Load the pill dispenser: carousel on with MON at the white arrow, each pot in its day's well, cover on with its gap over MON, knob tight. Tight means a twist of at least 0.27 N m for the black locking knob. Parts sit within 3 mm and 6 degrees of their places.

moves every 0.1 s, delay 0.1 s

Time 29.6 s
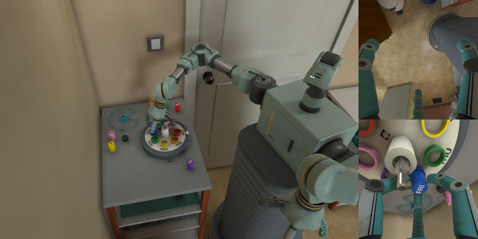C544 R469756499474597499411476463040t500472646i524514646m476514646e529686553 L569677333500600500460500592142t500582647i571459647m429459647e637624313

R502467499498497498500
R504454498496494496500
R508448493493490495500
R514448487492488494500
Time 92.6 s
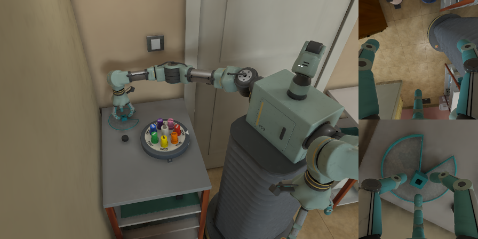C544 R425768534500600500535500406047t500469646i527516646m473516646e495702538 L578677345500600500447500585142t500582647i571459647m429459647e648624334

R502510500t500504499i495497498m505497498
Rt500510497i488493495m512493495
Rt500501500i498498500m503498500
Rt500500502i504502502m496502502
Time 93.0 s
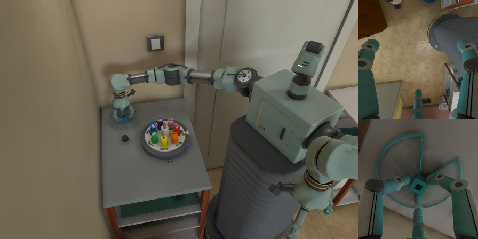C544 R425772534500600500535500406032t500476644i521511644m479512644e495704537 L578677345500600500447500585142t500582647i571459647m429459647e648624334

Rt500500502
R501499500t500503501
Ri501501500m500501500
Rt500503498i494497498m507497498
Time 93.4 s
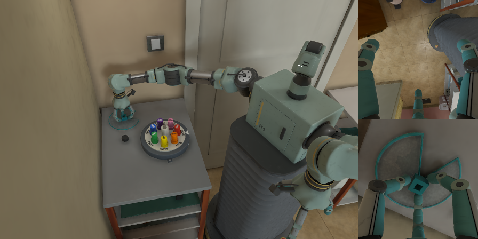C544 R425772534500600500535500406038t500476647i525514646m475514646e495705537 L578677345500600500447500585142t500582647i571459647m429459647e648624334

Rt500502500i498499500m503499500
Ri497499501m503498501
Ri499500500m501499500
Rt500506497i491495496m509494496
Rt500512494i484491492m516491491
Rt500514493i482490491m518490490
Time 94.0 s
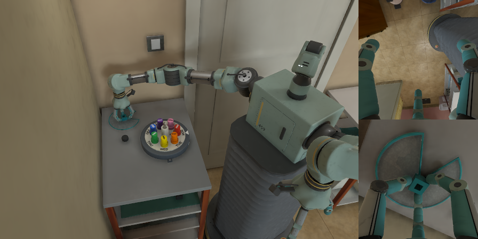C544 R425772534500600500535500406031t500479646i522512646m479512646e495705537 L578677345500600500447500585142t500582647i571459647m429459647e648624334

Rm517491491
hold
Rt500511495
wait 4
R503496499
hold
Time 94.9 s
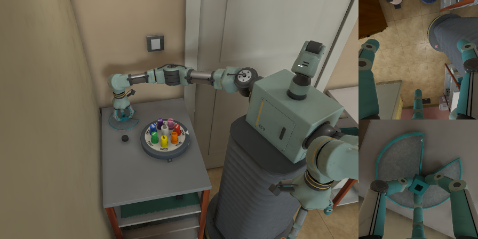C544 R425773534500600500535500406028t500481645i521511645m480511645e495705537 L578677345500600500447500585142t500582647i571459647m429459647e648624334

hold
hold
hold
R502490499
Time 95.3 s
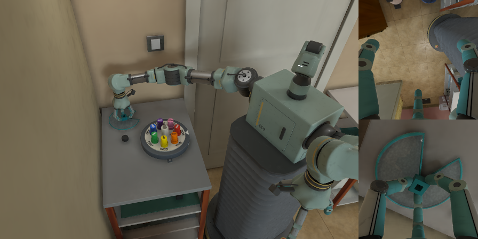C544 R425772533500600500535500406028t500481645i521511645m480511645e495704537 L578677345500600500447500585142t500582647i571459647m429459647e648624334

R503481499
R506466496
R512454493500501500500
R521447486500503500500
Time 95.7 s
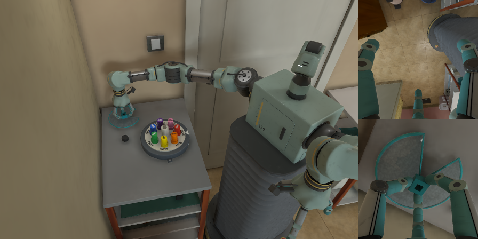C544 R426766533500600500535500406028t500481645i521511645m480511645e496703539 L578677345500600500447500585142t500582647i571459647m429459647e648624334

R531445481500504500500i483492492m517492492
R541450474500504500500
R548456470500504500500
R554463467499504500500
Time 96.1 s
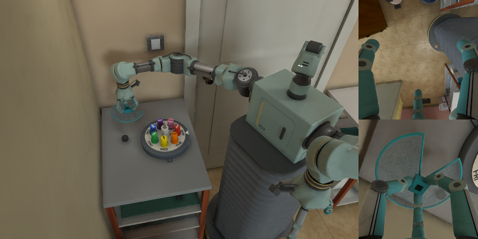C544 R435750527500600500532501405028t500481645i521511645m480511645e501696549 L578677345500600500447500585142t500582647i571459647m429459647e648624334

R556468465499504499500
R558471464499504499500
R558472463500504499500
R558472463500504499500
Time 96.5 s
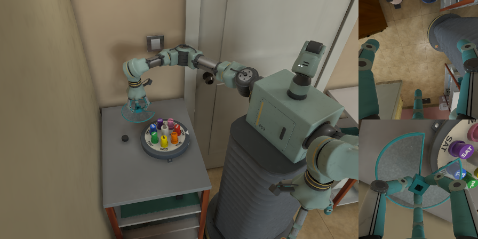C544 R451741516499600500528500404028t500481645i521511645m480511645e507690557 L578677345500600500447500585142t500582647i571459647m429459647e648624334

R558473463500504499500
R558476463499504499500
R557480463499504499500
R551490467499504499500
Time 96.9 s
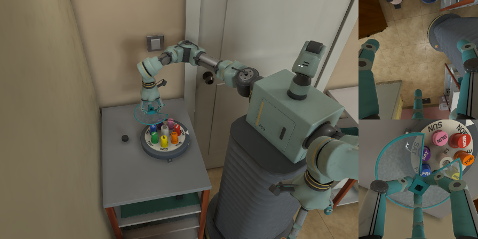C544 R469733504499600500523500403028t500481645i521511645m480511645e510687560 L578677345500600500447500585142t500582647i571459647m429459647e648624334

R543500472
R530510481500502499500
R519515489
R509512495500501500500m517493492
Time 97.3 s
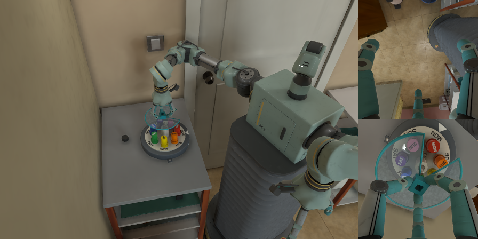C544 R481733496500600500520500402028t500481645i521511645m480511645e509686560 L578677345500600500447500585142t500582647i571459647m429459647e648624334

hold
R502501499
hold
hold
hold
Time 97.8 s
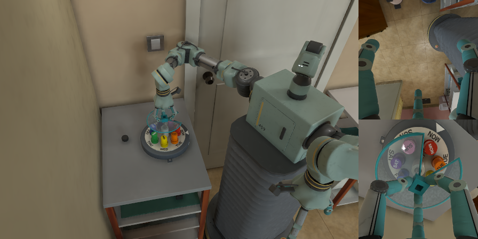C544 R483736495500600500520500402028t500481645i521511645m480511645e509687559 L578677345500600500447500585142t500582647i571459647m429459647e648624334

hold
R501499500
R501500501
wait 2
R501498500
hold
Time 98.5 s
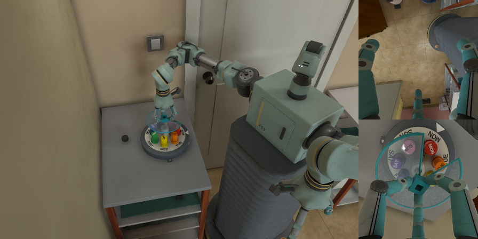C544 R483736495500600500520500402028t500481645i521511645m480511645e509687560 L578677345500600500447500585142t500582647i571459647m429459647e648624334

hold
R501504500
R500510501
R500516501
R500519501
R501520500
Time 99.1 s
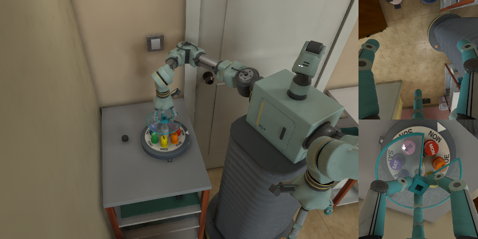C544 R483739495500600500520500402028t500481645i521511645m480511645e510688560 L578677345500600500447500585142t500582647i571459647m429459647e648624334

R501521500
R502520500
R502518500499500500500i482492491
R501512500
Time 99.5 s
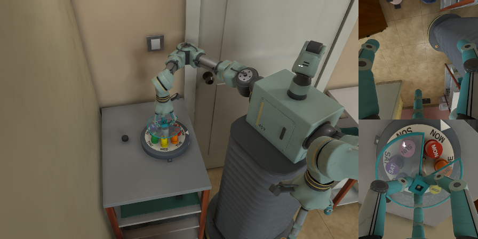C544 R483746495500600500520500402028t500481645i521511645m480511645e510690560 L578677345500600500447500585142t500582647i571459647m429459647e648624334

hold
hold
hold
hold
Rt500506498i490496497m509497497
